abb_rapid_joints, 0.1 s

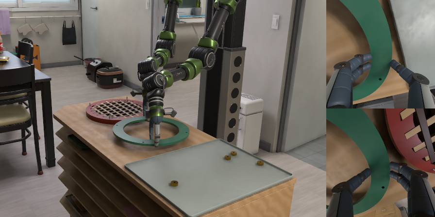R joints -39 21 70 18 -55 151, 511 165 887, 0 -1 -100, -46 -89 1, 39, tips 0 -29 145, 12 27 146, -12 26 147. L joints 15 29 58 -32 -62 -123, 648 425 889, 0 -1 -100, 46 89 -1, 39, tips 0 29 145, 12 -26 147, -12 -28 146. Torso joints 740. Base. Camera 1502 1634 1527, -56 -76 -32, -81 58 3
T_ROB_R: MoveAbsJ [-39.3,20.9,70.0,17.5,-54.9,151.3], vmax, fine, tool0;
T_ROB_R: g_MoveTo 38.5;
T_ROB_R: Set_thumb [0.0,-29.3,144.6];
T_ROB_R: Set_index [11.5,27.1,146.3];
T_ROB_R: Set_middle [-11.5,25.7,146.7];
T_ROB_L: MoveAbsJ [15.0,28.6,58.3,-31.9,-62.0,-123.3], vmax, fine, tool0;
T_ROB_L: g_MoveTo 38.8;
T_ROB_L: Set_thumb [0.0,28.9,144.6];
T_ROB_L: Set_index [11.5,-26.4,146.5];
T_ROB_L: Set_middle [-11.5,-27.5,146.0];
Set_torso [740.0];
Set_base [0.0,0.0,0.0];

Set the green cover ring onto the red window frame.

T_ROB_R: MoveAbsJ [-36.5,16.8,79.2,18.3,-60.7,150.1], vmax, fine, tool0;
T_ROB_R: g_MoveTo 24.0;
T_ROB_R: Set_thumb [0.0,-17.6,141.6];
T_ROB_R: Set_index [11.5,16.8,143.8];
T_ROB_R: Set_middle [-11.5,13.7,143.7];
T_ROB_L: MoveAbsJ [11.7,26.0,65.8,-31.8,-67.9,-123.2], vmax, fine, tool0;
T_ROB_L: g_MoveTo 23.9;
T_ROB_L: Set_thumb [0.0,14.3,140.9];
T_ROB_L: Set_index [11.5,-13.6,143.4];
T_ROB_L: Set_middle [-11.5,-17.9,143.7];
Set_base [0.0,0.1,0.0];
